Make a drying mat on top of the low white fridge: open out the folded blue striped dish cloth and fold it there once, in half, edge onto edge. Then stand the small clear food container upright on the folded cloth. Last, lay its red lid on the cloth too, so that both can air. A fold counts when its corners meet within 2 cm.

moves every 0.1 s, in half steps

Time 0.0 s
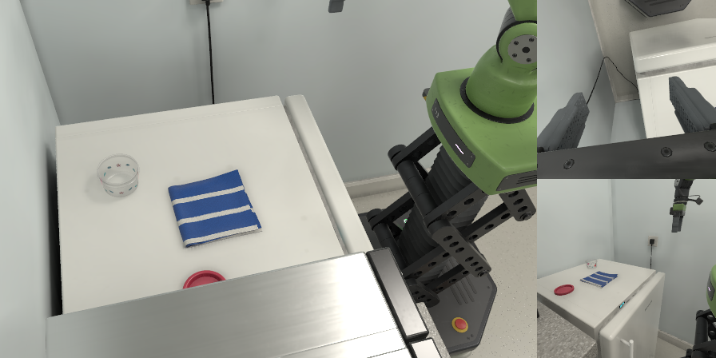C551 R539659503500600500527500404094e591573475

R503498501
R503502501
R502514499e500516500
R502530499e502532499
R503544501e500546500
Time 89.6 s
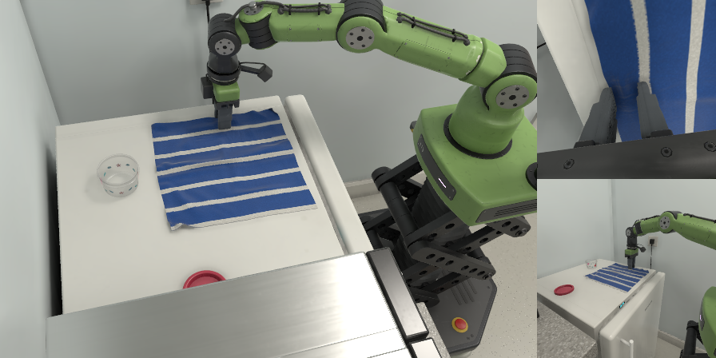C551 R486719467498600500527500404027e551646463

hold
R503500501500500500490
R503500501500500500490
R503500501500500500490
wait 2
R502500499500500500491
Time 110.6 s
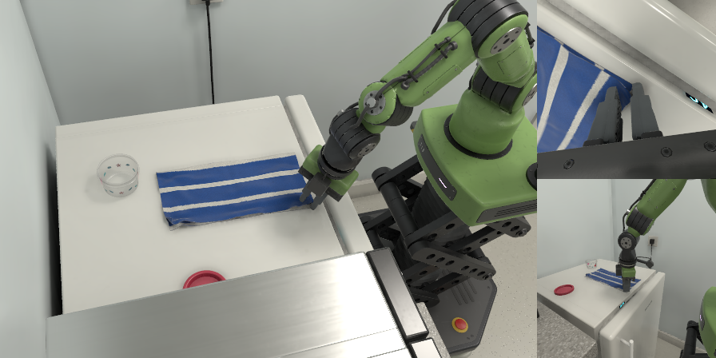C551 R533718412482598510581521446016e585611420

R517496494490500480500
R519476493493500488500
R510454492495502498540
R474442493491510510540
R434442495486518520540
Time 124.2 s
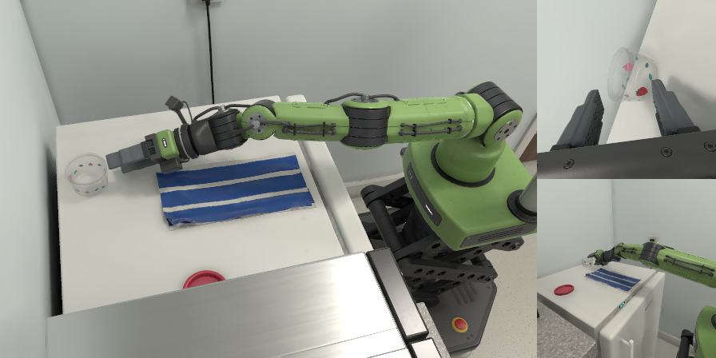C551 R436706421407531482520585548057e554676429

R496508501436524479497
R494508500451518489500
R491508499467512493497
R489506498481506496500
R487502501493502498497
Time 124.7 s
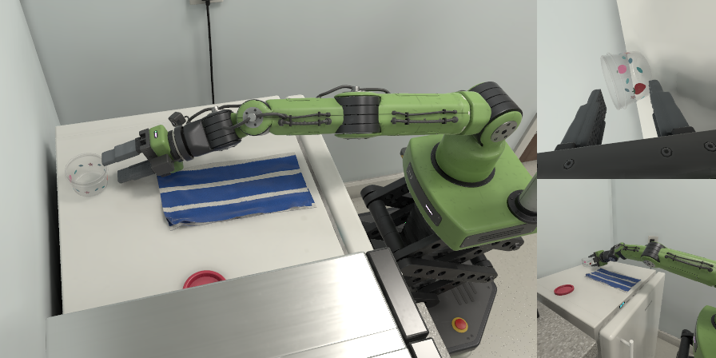C551 R433709420408534482534594507051e551679436

R489502500
R493500498500500500497
R496498500
R498498501501500502497
hold
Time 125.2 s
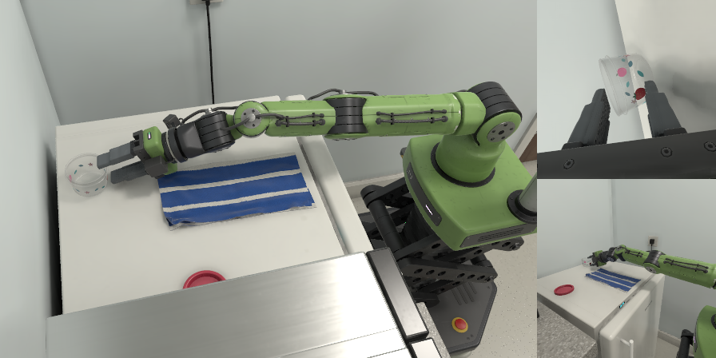C551 R431710420408534483534594506042e548688444

R503496501500498500497
Re500508504
R503494503498500501497
hold
R502490499
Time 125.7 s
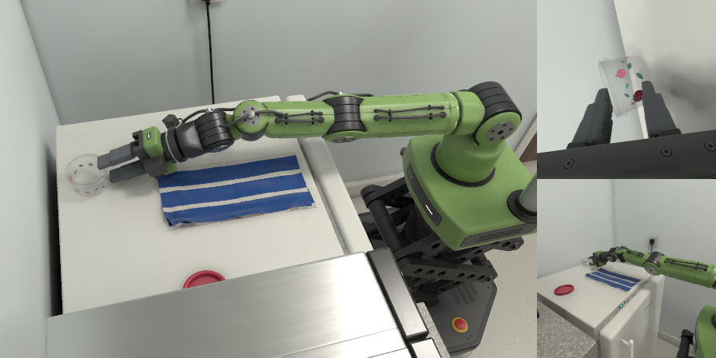C551 R430710420408534482534594506036e548690445

hold
hold
hold
R505500502500500500497
R505504502e502492493
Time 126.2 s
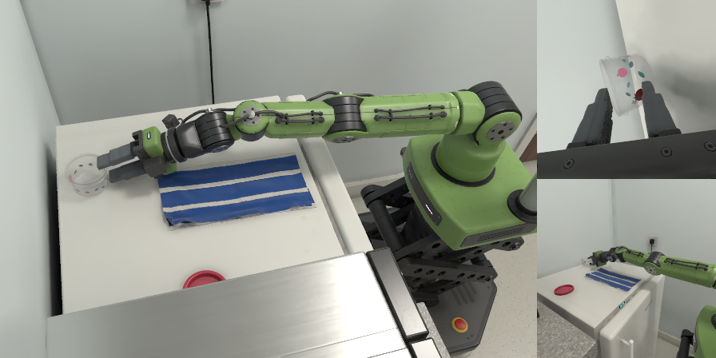C551 R430710420408534482534594506036e548690444

R503506503e503492490
R505504502e499494492
R505504502e502494495
R504506500e502496495
R505506502e502492493
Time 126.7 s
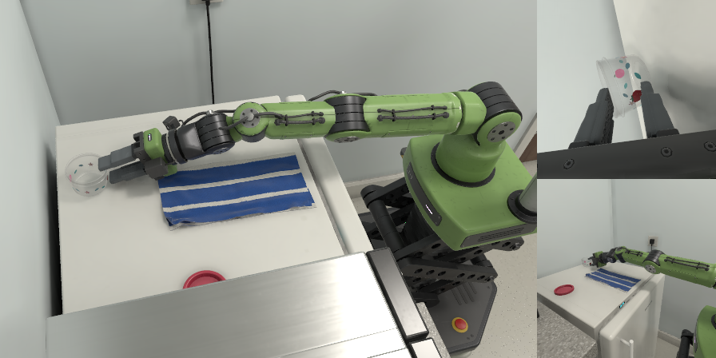C551 R430711420407533482533594506034e549688442

R507506502501500497500
R510506503502500495500
R512506504501500491500
R514508503501500491500
R514508503501500491500
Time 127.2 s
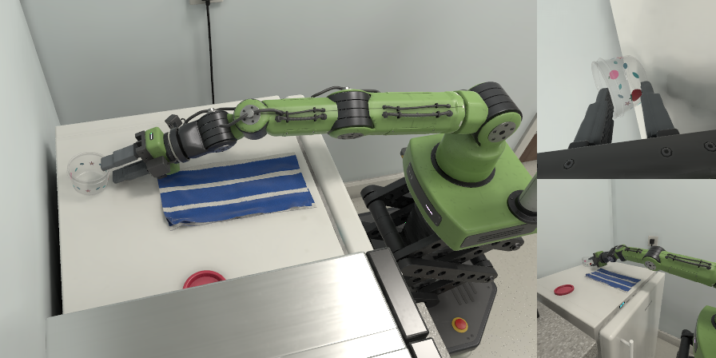C551 R432711421409536482536593507034e550682440

R511508502501500491500
R509508501502500493500
hold
hold
hold
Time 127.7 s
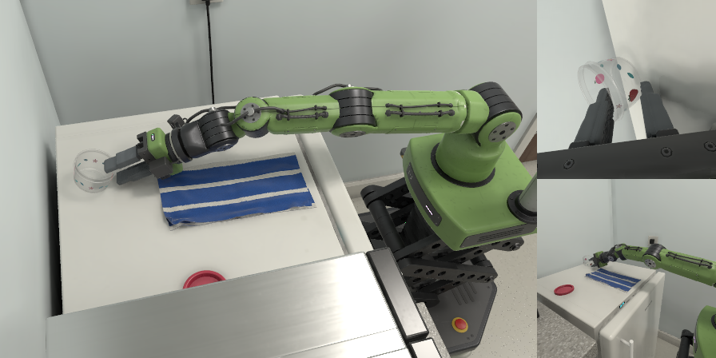C551 R433712420410540483539592507034e550681439

hold
hold
hold
R505496502
hold
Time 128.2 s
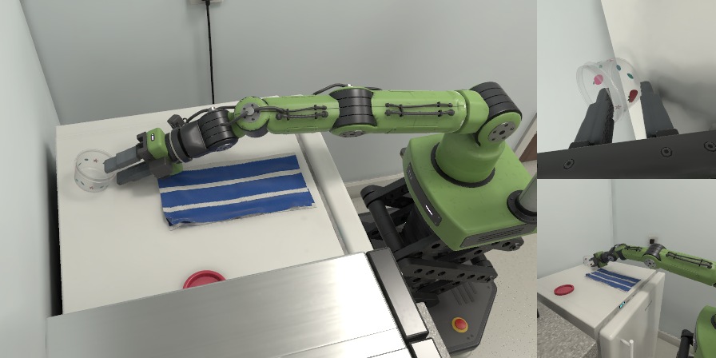C551 R434712421410540483540591507033e550680439

hold
R503496501
hold
hold
hold
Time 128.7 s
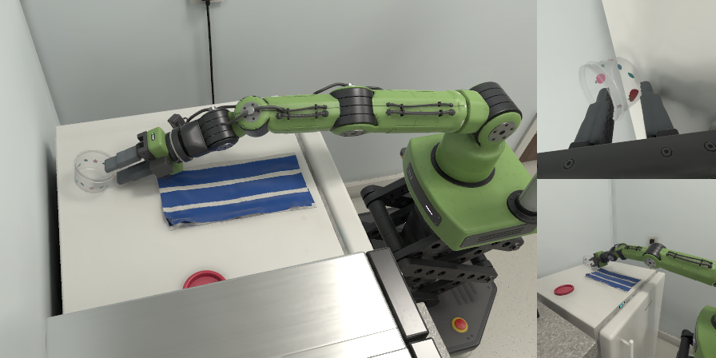C551 R434712421410540483540591507034e550680439

R505498502500500496497
R508500503501500491500
R510500503503500490500
R510502503502500489497
R511500502502500489500
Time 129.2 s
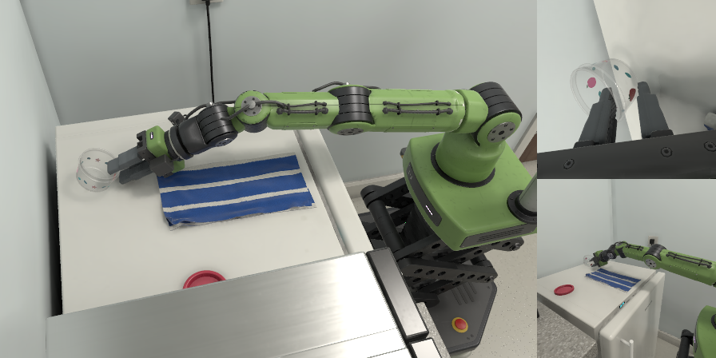C551 R435713421414548484547588509028e549681442

R512500504502500489497
R511498502503500490500
R510500505501500491497
hold
R505498502499500498497
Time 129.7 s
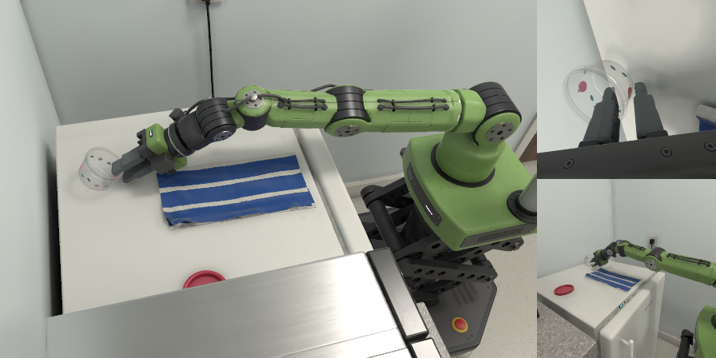C551 R437713421417554484553584510019e548685445

hold
R503498503500500500497
R503496501
R503496501500500500497e502496495
Re502494495
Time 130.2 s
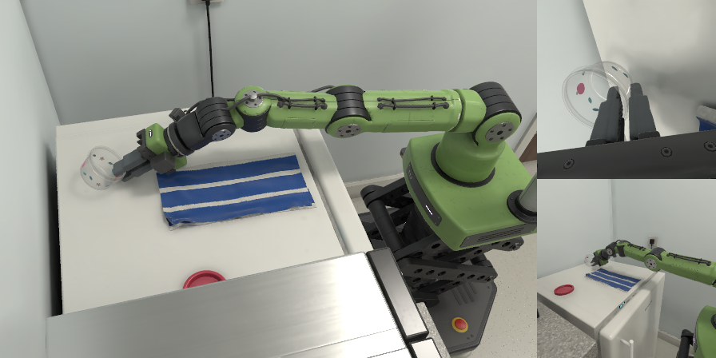C551 R437713421418555484554584510013e549685444

R504496500500500500497
hold
R504496500500500500497
hold
R503496503
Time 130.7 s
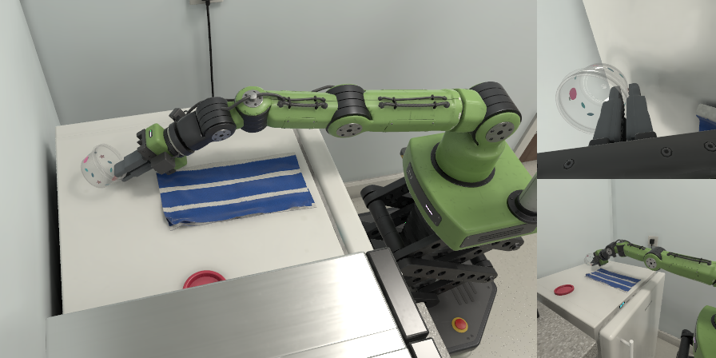C551 R437713421418555484554584510009e549684444

R503496503
hold
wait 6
R505498502
hold
hold
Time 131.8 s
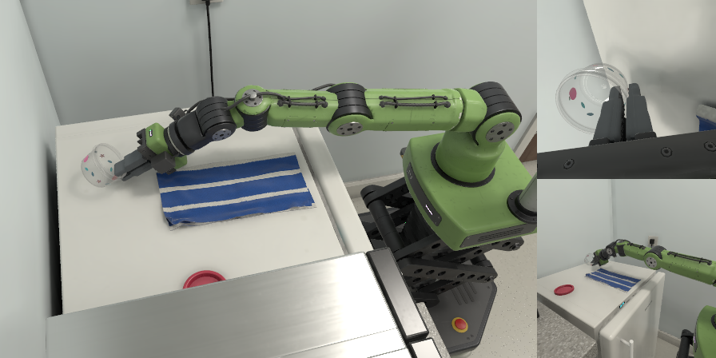C551 R437713421418555484554584510008e549683444

hold
R508490499
R515480499
R527468498501498497500
R540468499502498493500
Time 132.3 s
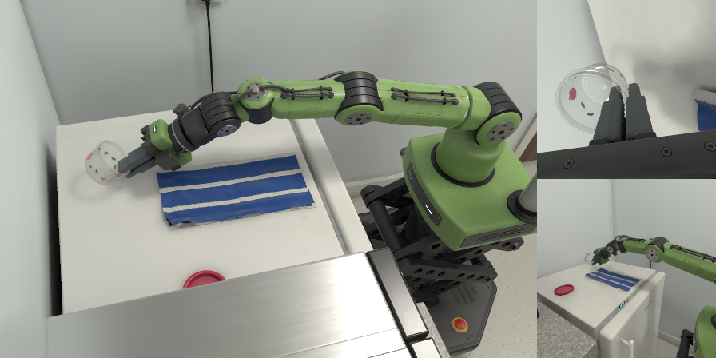C551 R440709421419556484555583511008e551673441

R557468497502498489500
R570472497504498481500
R578478498506496472500
R585484497509496467500
R587490499510496464500
